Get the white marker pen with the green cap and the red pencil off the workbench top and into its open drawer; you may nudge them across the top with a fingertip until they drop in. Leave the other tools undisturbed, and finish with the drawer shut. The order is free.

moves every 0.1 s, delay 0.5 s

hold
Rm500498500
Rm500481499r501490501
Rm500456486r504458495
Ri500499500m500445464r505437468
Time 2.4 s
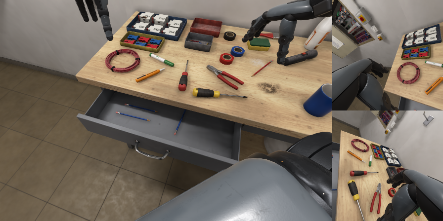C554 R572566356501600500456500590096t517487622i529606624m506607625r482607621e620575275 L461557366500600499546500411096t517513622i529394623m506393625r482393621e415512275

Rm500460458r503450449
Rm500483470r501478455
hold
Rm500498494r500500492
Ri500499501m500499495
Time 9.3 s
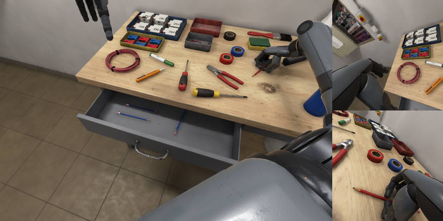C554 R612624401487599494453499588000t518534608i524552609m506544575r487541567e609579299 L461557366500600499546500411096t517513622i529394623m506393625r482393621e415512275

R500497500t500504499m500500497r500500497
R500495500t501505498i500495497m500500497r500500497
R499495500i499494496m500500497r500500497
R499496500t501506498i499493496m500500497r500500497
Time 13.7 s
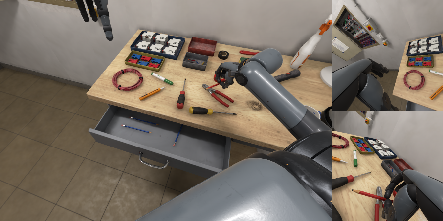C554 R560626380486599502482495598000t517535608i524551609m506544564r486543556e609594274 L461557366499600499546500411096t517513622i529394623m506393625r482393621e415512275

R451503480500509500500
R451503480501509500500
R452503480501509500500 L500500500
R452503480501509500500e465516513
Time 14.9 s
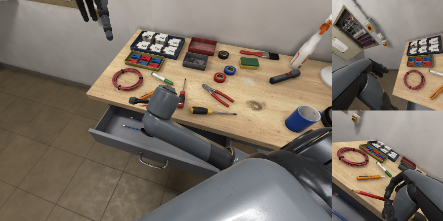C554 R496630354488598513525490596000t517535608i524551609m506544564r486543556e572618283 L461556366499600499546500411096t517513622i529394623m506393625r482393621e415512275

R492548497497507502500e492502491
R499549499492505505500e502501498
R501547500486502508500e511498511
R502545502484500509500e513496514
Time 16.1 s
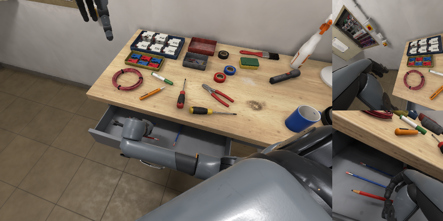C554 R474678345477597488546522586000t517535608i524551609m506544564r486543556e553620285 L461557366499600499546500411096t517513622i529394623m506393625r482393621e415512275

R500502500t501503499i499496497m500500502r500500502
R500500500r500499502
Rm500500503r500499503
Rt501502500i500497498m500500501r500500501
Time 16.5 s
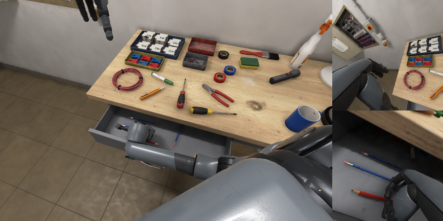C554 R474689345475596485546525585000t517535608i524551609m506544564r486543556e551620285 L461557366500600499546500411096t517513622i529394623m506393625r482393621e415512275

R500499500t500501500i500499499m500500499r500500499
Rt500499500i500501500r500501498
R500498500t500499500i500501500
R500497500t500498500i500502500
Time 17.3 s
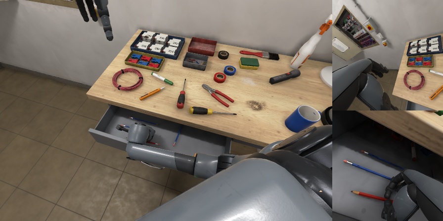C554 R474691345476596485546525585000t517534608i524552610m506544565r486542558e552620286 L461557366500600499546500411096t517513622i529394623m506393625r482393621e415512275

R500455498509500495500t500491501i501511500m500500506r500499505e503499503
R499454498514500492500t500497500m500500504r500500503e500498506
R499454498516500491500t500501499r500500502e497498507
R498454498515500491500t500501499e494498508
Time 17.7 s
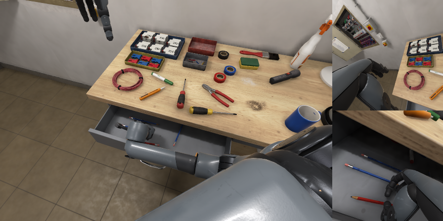C554 R474686345475596485546525585003t517531608i525556609m506544566r487542558e553620286 L461557366500600499546500411096t517513622i529394623m506393625r482393621e415512275

R500453501512502492500e490498510
R502452506508504493500e487497512
R507456519502506495500e487494516
R512464532498506497500
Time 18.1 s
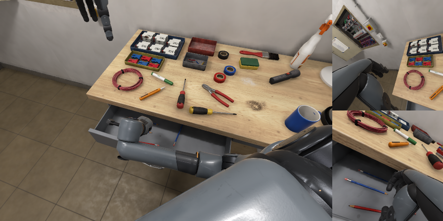C554 R474665344483599501547507588022t517520608i526572609m506543574r487541565e554620287 L461557366500600499546500411096t517513622i529394623m506393625r482393621e415512275

R516477542497506499500
R519488548498507499500
R521496550498507498500
R520499550497507499500
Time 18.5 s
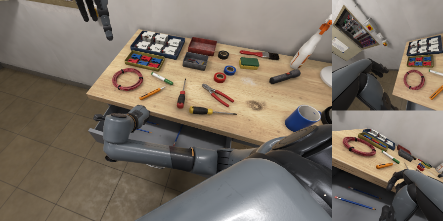C554 R475647346493599516550490586021t517521607i526572609m506544574r487540566e551619291 L461556366500600499546500411096t517513622i529394623m506393625r482393621e415512275

R520500550497507499500e498486524
R520499550498506499500
R521500551498506499500
R521502550498506499500
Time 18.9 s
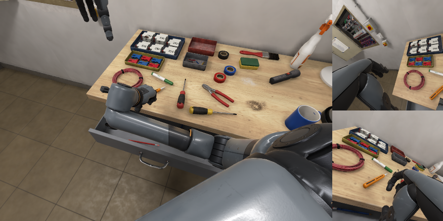C554 R482636362497599513558491581021t517521607i526572609m506544574r487540566e547615299 L461557366500600499546500411096t517513622i529394623m506393625r482393621e415512275

R520506548498507500500
R518510544498506500500
R514516535499504500500
R510521524500503500500
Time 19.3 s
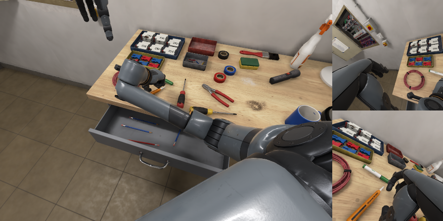C554 R491636384501600508566494575021t517521607i526572609m506544574r487540566e546609309 L461557366500600499546500411096t517513622i529394623m506393625r482393621e415512275

R505521511500502500500
R501516503
R500509500
hold
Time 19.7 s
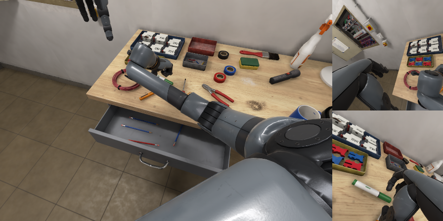C554 R499638404502600503573496569021t517521607i526572609m506544574r487540566e541601318 L461557366499600499546500411096t517513622i529394623m506393625r482393621e415512275

hold
hold
R500501501t500498500i500502500
R500502502
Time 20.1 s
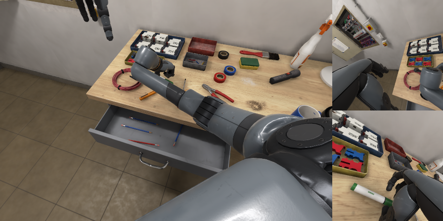C554 R502647411502600502575497566021t517521607i526572609m506544574r487540566e537598321 L461557366500600499546500411096t517513622i529394623m506393625r482393621e415512275

R499502503500500499500
R499503504500501499500
R500504503
R501505502
R500504501
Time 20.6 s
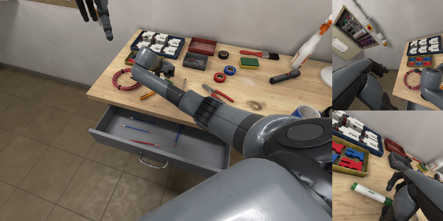C554 R502647411502600503575497567021t517520607i526573609m506544574r487540566e537598320 L461557366500600499546500411096t517513622i529394623m506393625r482393621e415512275

R500504501
R500505500500501500500
R500505500
R500505500
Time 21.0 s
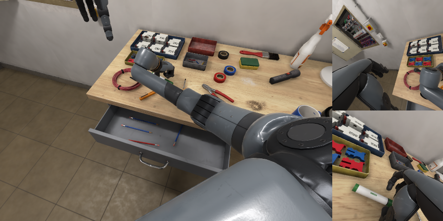C554 R502649413503600503575496566024t517519608i526574609m506544574r487540566e535597321 L461557366500600499546500411096t517513622i529394623m506393625r482393621e415512275

R500506499
R500506499
R500505500
R500504500
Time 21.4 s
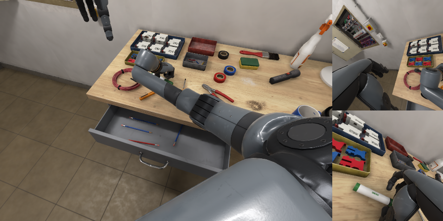C554 R502651413503600503575496566024t517519608i526574609m506544574r487540566e534596321 L461557366500600499546500411096t517513622i529394623m506393625r482393621e415512275

R500506499
R500500500
Rm500500501
hold
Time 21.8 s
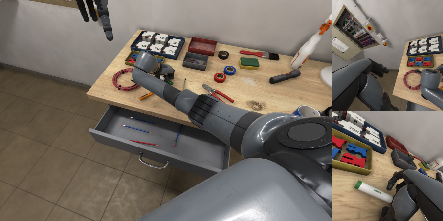C554 R502653413503600502576496565024t517519608i526574609m506544574r487540566e533596321 L461557366500600499546500411096t517513622i529394623m506393625r482393621e415512275

hold
hold
hold
hold
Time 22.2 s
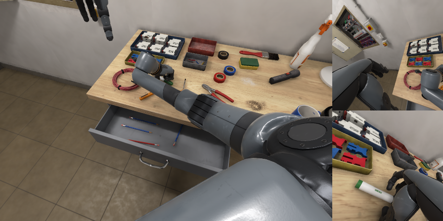C554 R502654414503600503576496565023t517519607i526574609m506544574r487540566e533596322 L461556366500600500546500411096t517513622i529394623m506393625r482393621e415512276

Rt500504501i500495500
Rt500505500
Ri500495500
Ri500495500
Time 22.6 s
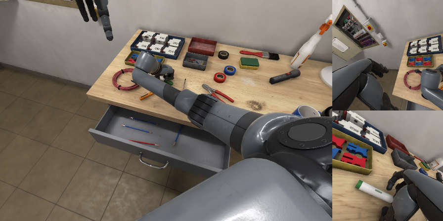C554 R502654413503600502576496565024t517519607i526574609m506543575r487540566e533596321 L461557366500600499546500411096t517513622i529394623m506393625r482393621e415512275

Ri500495500
Rt500502500i500495499
Rt500503500i500495499
Rt500504500i500495500
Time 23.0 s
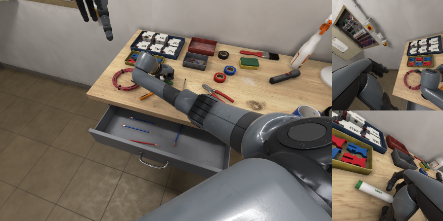C554 R502653413503600502576496565019t517521608i526571609m506544575r487540566e533596321 L461557366500600499546500411096t517513622i529394623m506393625r482393621e415512275

Rt500504500i500495500
Rt500504500i500495500
Rt500503500i500495500
Rt500499500i500499500
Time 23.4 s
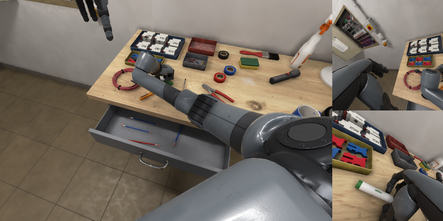C554 R502654413503600502576496565013t518524607i526565609m506543575r487540566e533596321 L461557366500600499546500411096t517513622i529394623m506393625r482393621e415512275

Rt500501499i500498498m500500499
Rt501504498i500496497m500500497r500500497
R500499499t501506498i500495497
R500497499m500500497r500500497
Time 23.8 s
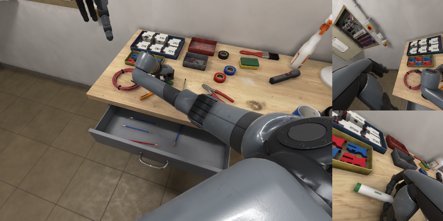C554 R502654413503600502576496565006t518529607i525559609m506543575r487540566e533596321 L461557366500600499546500411096t517513622i529394623m506393625r482393621e415512275

R501494500t500506498i499494497m500500497r500500497
R500490500m500500497
R500486500m500500497r500500497
R500484500
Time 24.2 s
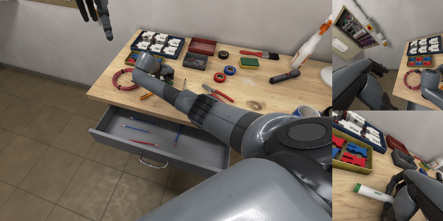C554 R502654413503600502576496565005t518529607i525558608m506544574r487541566e533596321 L461557366500600499546500411096t517513622i529394623m506393625r482393621e415512275

R500485500m500500497r500501497
R500489500
R500493500m500500497r500501498
hold
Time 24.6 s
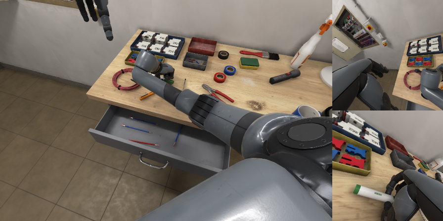C554 R502651413503600502576496565004t517530607i525557608m506544570r487541561e534597321 L461557366500600499546500411096t517513622i529394623m506393625r482393621e415512275

hold
Rt502505498m500501498r500501499
hold
R500496499
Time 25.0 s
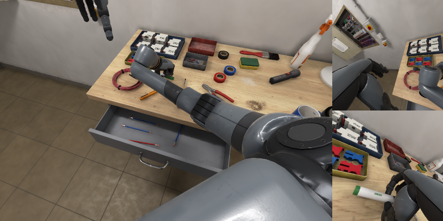C554 R502645413503600502576496565004t516530607i525557608m506544567r487541558e535596322 L461557366500600499546500411096t517513622i529394623m506393625r482393621e415512275

R501486496500499500500
R505480488500498499500
R511480473500497498500
R516485460499496498500
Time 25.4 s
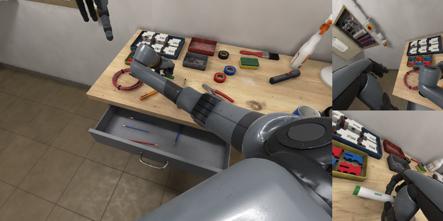C554 R502645413503600502576496565004t516530607i525557608m506544564r487542557e535596322 L461557366500600499546500411096t517513622i529394623m506393625r482393621e415512275

R520492453499496498500
R521497451499495498500e536522472
R520500450499495498500e536519471
R520501450499495497500e533516469
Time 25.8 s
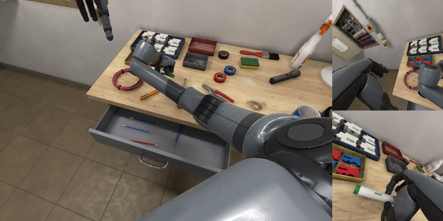C554 R503640411503600503575496566004t517530607i525557608m506545563r486543556e538598321 L461557366500600499546500411096t517513622i529394623m506393625r482393621e415512275

R520501450499495497500e531513467
R520500450499495497500e531510467
R520500449498495497500e531507466
R520500449498495498500e531504465
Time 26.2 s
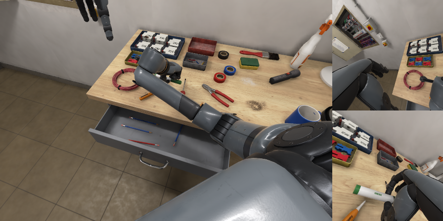C554 R511635392506600503570494571004t517530607i525557608m506545563r486543556e553609310 L461557366500600499546500411096t517513622i529394623m506393625r482393621e415512275

R520501450499495498500e532501464
R521501450499495497500
R520502450499495497500e525498454
R519505450499495497500e517499441
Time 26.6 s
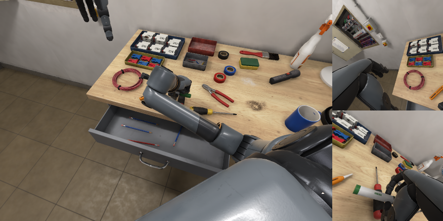C554 R518635373509600503565492576004t517530607i525557608m506545563r486543556e567615296 L461557366500600499546499411096t517513622i529394623m506393625r482393621e415512275

R518512452499495498500e512496431
R517523458500495498500e509490430
R513536469500495498500e511485447
R508544480497496499500e511486472
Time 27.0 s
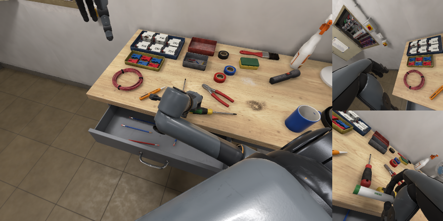C554 R527635352511599503559491580004t517530607i525557608m506545563r486543556e581615280 L461557366500600499546500411096t517513622i529394623m506393625r482393621e415512275

R504547492491498503500e505494491
R502547499486499507500e499501500
R501546502484499509500
R500545501484500509500
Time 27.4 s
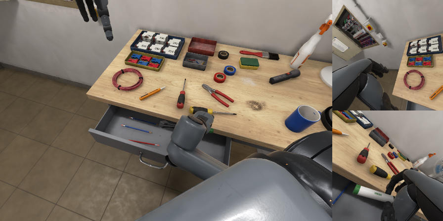C554 R537641329515599504551489585004t517530607i525557608m506545563r486543556e587612253 L461557366500600499546500411096t517513622i529394623m506393625r482393621e415512275

R500542501486500508500
R501538501490500506500
R501533501495500503500
R501527500e498502506
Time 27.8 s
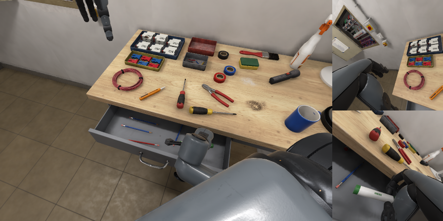C554 R539658324513599496547497588004t517530607i525557608m506545563r486543556e590610246 L461557366500600499546500411096t517513622i529394623m506393625r482393621e415512275

R500520499
R500512500
R499505500
R500501499
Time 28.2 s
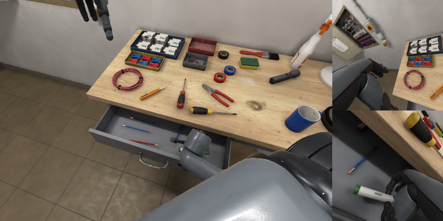C554 R539679324500596472546525586004t517530607i525557608m506545563r486543556e586612248 L461556366500600499546500411096t517513622i529394623m506393625r482393621e415512275

hold
hold
R500499500t502503499i500496499
Rt500501500i500499500
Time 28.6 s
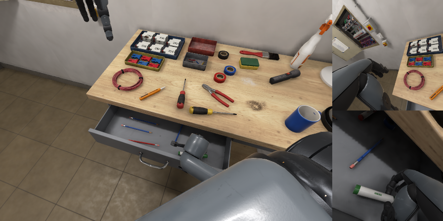C554 R539688324500596471545526585004t517530607i525557608m506545563r486543556e585613250 L461557366500600499546500411096t517513622i529394623m506393625r482393621e415512275

R500498500t500499500i500501500
R500497500t499498500i500501499
R500491500t500498499i500502499
R500483500t500497500i500502500
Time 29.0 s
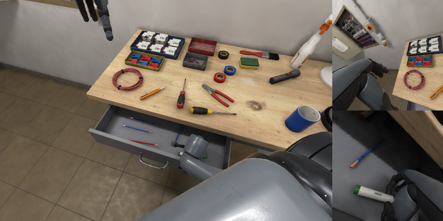C554 R539689324500596471545526585004t517530607i525557608m506545563r486543556e585613250 L461557366500600499546500411096t517513622i529394623m506393625r482393621e415512275

R500470500t500493501i501509500m500499503r500499503
R499459499501500499500i501510500m500500506r500499505
R499452498504499498500t501497500m500501507r500499505e508494495
R498450497508498497500m500500506r500499506e510492494
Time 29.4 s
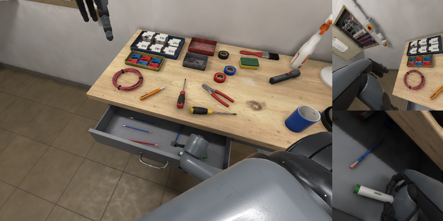C554 R539688324500596471545526585007t517529607i525559609m506545563r486543556e586613250 L461557366500600499546500411096t517513622i529394623m506393625r482393621e415512275

R493454490512498496500m500500505r500499505e510491490
R487461481515497495500m500499504r500499504e508492487
R478476470517497494500e505493486
R471490462517497494500e500495486
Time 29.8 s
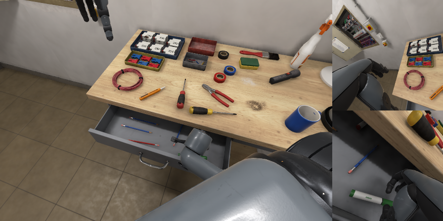C554 R539676324500596472546525585017t517522608i526567609m506544566r487542559e587612248 L461557366500600499546500411096t517513622i529394623m506393625r482393621e415512275

R468498458517496495500e496497487
R468502458517496496500e493500490
R469509459517496496500e490504493
R472518463517495496500
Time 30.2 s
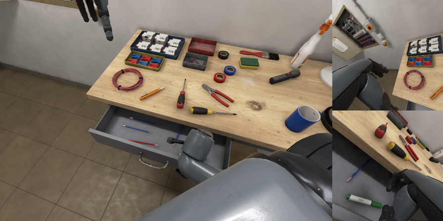C554 R537658321505599486544511589019t517522607i526570608m506544573r487541565e591608243 L461557366500600499546500411096t517513622i529394623m506393625r482393621e415513275

R480532473517495496500
R488543484516495497500
R495548493515495497500
R500547498514496497500
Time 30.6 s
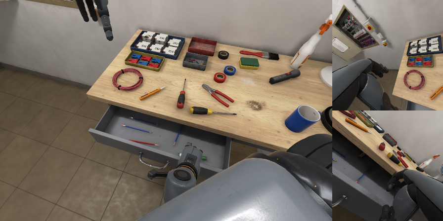C554 R525653306513598512539484590018t518522607i526570608m506544574r487540566e590607238 L461557366500600499546500411096t517513622i529394623m506393625r482393621e415512275

R502541502509497499500
R502533505
R503521508500500500500
R504511509
